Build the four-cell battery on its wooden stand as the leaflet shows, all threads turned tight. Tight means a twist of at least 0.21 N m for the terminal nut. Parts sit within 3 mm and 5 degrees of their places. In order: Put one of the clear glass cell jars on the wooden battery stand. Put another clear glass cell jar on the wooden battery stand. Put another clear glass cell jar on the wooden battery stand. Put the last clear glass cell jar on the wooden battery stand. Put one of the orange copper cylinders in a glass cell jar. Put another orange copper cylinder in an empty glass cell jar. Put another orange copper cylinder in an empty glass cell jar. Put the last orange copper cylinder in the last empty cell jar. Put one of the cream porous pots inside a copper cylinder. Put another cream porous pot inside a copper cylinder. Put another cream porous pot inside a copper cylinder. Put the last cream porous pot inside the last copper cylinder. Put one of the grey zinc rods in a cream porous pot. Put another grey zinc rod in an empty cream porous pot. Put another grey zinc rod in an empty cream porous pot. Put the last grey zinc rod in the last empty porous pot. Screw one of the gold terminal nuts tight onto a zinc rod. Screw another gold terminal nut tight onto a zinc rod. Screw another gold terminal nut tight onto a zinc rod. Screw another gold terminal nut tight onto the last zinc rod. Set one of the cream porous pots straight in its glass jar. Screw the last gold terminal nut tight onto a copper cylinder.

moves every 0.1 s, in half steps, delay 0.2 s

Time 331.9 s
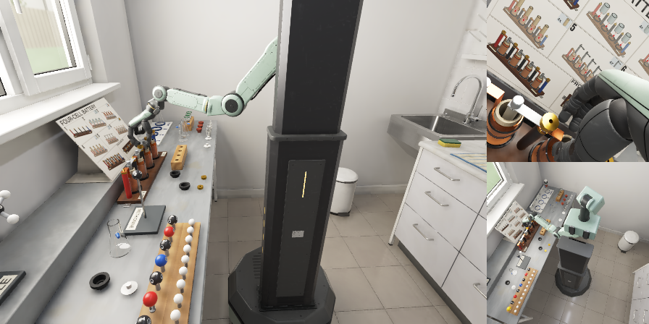C526 R377616540501600499400501493027t520532649i530579649m508578649r487549579e489562529

R506498443
R516498445t511510500
R531500466t509513499
R545502494t502504499
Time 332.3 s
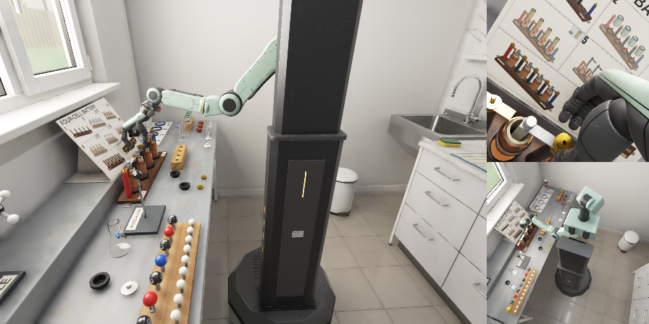C526 R376616530501600500400501493035t517526649i531580649m508580650r487549579e491565524

R540502526t499500500
R523498545t498498500
R507500558
R497504568m497489497
